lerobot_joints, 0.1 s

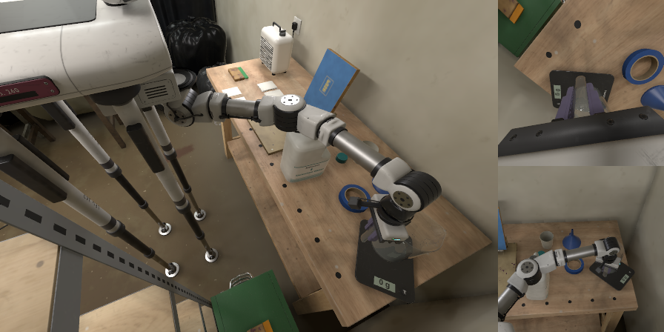R joints 31 97 88 51 89 93 125, 623 -576 1034, 6 -5 -100, 46 89 -2, 22. Torso joints 688. Camera 222 -635 1624, 23 55 -80, 92 -38 0
{"j1.pos": 31.2, "j2.pos": 97.3, "j3.pos": 87.8, "j4.pos": 50.7, "j5.pos": 88.9, "j6.pos": 93.0, "j7.pos": 125.3, "grip.pos": 20, "t1.pos": 687.7}

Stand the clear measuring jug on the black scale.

{"j1.pos": 32.1, "j2.pos": 95.7, "j3.pos": 88.8, "j4.pos": 49.5, "j5.pos": 90.0, "j6.pos": 91.1, "j7.pos": 126.2, "grip.pos": 0, "t1.pos": 687.7}
